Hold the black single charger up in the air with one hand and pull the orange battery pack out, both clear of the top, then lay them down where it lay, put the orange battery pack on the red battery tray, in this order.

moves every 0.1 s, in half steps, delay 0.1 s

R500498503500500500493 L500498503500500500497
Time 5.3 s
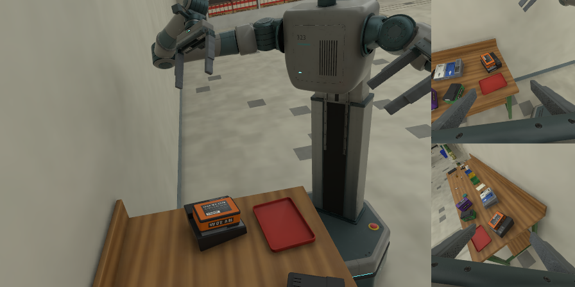C530 R467580483488568428423539550128e430580586 L582590430422562512512496599128e689612426

R498508496503502500500 L485508502500498500500
R494522483507506498489 L457522499500494497495
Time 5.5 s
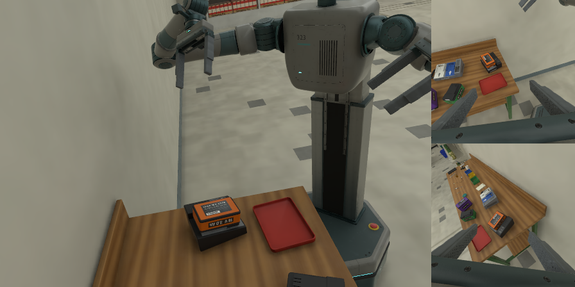C530 R467580483488568428423539550121e430580586 L582590430422562512512496599125e689612426

R489542468514510496500 L426540495498490496500
R482558454520516493487 L399554492500484494496e437498459
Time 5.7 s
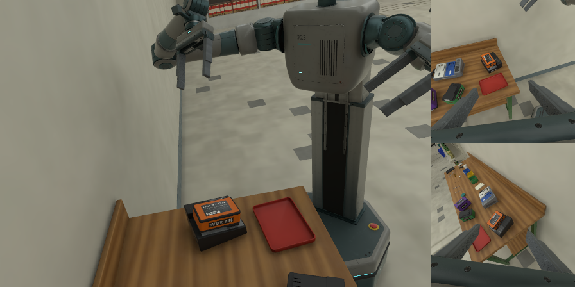C530 R467582482487570430424538552110e430581585 L579592430423563511511496599120e689612425

R477572444522518493500 L382562490500482494500e406520449
R476578440525520493488 L374566491500482494495e377538448
